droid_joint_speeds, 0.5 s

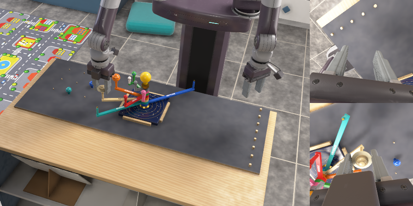R joints 11 55 16 76 0 33 -6, 517 -280 122, -1 0 -100, -10 -100 0, 41. L joints 17 19 42 99 0 20 -148, 381 290 178, 0 0 -100, 76 -66 0, 54. Torso joints 744. Base. Camera 1635 268 1156, -72 -21 -67, -32 95 5

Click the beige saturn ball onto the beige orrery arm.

[0.00, 0.03, 0.00, -0.02, 0.00, -0.01, 0.00, 0.67, 0.00, 0.00, 0.00, 0.00, 0.00, 0.00, 0.00, 0.42, 0.000, 0.000, 0.000, 0.000]
